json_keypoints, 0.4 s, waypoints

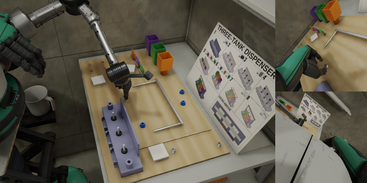R 207 -110 422, 0 0 -100, 100 0 0, 96, tips 15 -12 123, 21 106 124, 4 106 125, -13 107 122, -28 104 102. L 471 173 52, 0 0 -100, -19 -98 0, 13, tips 15 -27 125, 15 -67 126, 6 -44 74, -10 -40 66, -21 -39 60. Base. Camera 413 -546 729, 10 73 -68, 99 -14 0
{"right": {"points": [207.1, -109.8, 542.2, 148.8, -109.6, 422.3, 264.8, -109.6, 422.0], "thumb": [14.9, -12.1, 123.0], "index": [21.1, 105.7, 124.2], "middle": [4.0, 106.4, 125.3], "ring": [-12.5, 106.7, 121.6], "little": [-28.2, 104.4, 102.2]}, "left": {"points": [470.6, 172.8, 171.7, 468.0, 156.9, 51.7, 474.2, 189.5, 51.8], "thumb": [14.6, -26.9, 124.7], "index": [14.9, -66.6, 125.5], "middle": [6.2, -43.5, 73.9], "ring": [-9.8, -40.2, 66.1], "little": [-21.4, -38.9, 59.7]}, "base": [0.0, 0.0, 0.000]}

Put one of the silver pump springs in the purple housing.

{"right": {"points": [207.3, -109.9, 542.1, 149.0, -109.7, 422.3, 265.0, -109.7, 422.0], "thumb": [14.9, -12.0, 123.1], "index": [21.1, 105.6, 124.3], "middle": [3.9, 106.3, 125.3], "ring": [-12.6, 106.7, 121.6], "little": [-28.2, 104.3, 102.2]}, "left": {"points": [468.8, 172.4, 146.4, 466.1, 156.6, 26.3, 472.0, 189.0, 26.4], "thumb": [14.4, -27.0, 124.7], "index": [14.6, -66.7, 125.5], "middle": [6.8, -43.7, 74.2], "ring": [-10.7, -40.3, 66.2], "little": [-21.1, -38.6, 60.0]}, "base": [0.1, 0.0, 0.000]}
